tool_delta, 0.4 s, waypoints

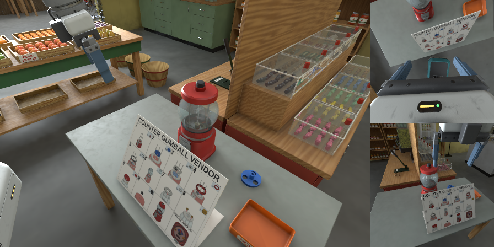R -197 194 449, 18 98 13, 55 1 -84, 110. Base. Camera 722, 1 63 78, 100 -2 0

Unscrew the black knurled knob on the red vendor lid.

R542503541504523487500 B501500500
